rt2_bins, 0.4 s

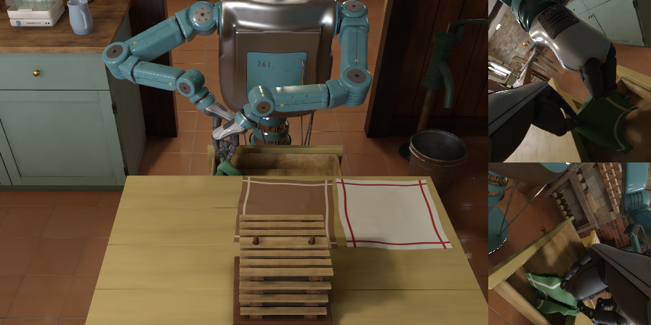R 383 -166 838, 32 0 -95, 1 100 0, 0, tips 15 39 123, 16 55 123, 7 45 63. L 456 -165 838, 12 0 -99, 1 100 0, 0, tips 16 -39 123, 17 -53 124, 7 -45 63. Base. Camera 1661 -116 1779, -78 0 -62, 0 100 0

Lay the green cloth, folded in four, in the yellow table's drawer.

0 128 136 110 128 128 128 255 128 128 128 128 128 128 128 128 128 128 135 109 128 128 128 255 128 128 128 128 128 128 128 128 128 128 128 128
